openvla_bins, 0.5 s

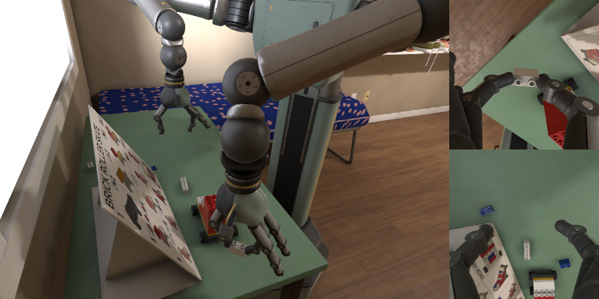R -162 -70 886, -6 86 50, 95 -11 30, 76, tips 0 -48 145, 23 103 129, 0 46 146, -23 102 129. L 29 186 517, -1 87 49, -91 -21 35, 24, tips 0 23 144, 23 -84 142, 0 -19 146, -23 -86 142. Base. Camera 530, 5 -86 -50

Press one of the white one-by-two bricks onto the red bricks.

128 128 128 128 128 128 153 128 128 128 128 128 128 128 128 128 128 128 128 126 72 134 125 190 165 20 128 128 128 128 131 129 128 128 128 128 133 130 128 128 128
